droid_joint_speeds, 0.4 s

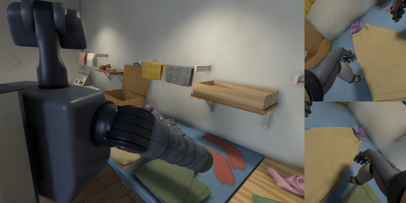R joints 48 35 -55 118 26 -93 61, 530 -128 103, 5 0 -100, 100 -3 5, 56, tips 15 12 124, 21 82 125, 4 82 125, -12 83 121, -27 84 109. L joints 68 43 -73 109 48 -66 46, 567 113 117, 5 -2 -100, -93 37 -5, 56, tips 15 -11 125, 21 -82 125, 4 -83 125, -12 -83 122, -27 -85 109. Torso joints 668. Base. Camera -288 -389 556, 92 29 -27, 32 -95 5

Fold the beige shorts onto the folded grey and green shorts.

[0.09, -0.25, -0.11, -0.16, -0.05, 0.04, -0.09, 0.42, 0.000, 0.000, 0.000, 0.000, 0.000, 0.000, 0.000, 0.000, 0.000, 0.000, 0.000, 0.000, 0.000, 0.000, 0.000, -0.02, 0.29, -0.01, 0.18, -0.02, 0.01, 0.13, 0.42, 0.000, 0.000, 0.000, 0.000, 0.000, 0.000, 0.000, 0.000, 0.000, 0.000, 0.000, 0.000, 0.000, 0.000, 0.000, 0.001, 0.000, 0.000, -0.187]
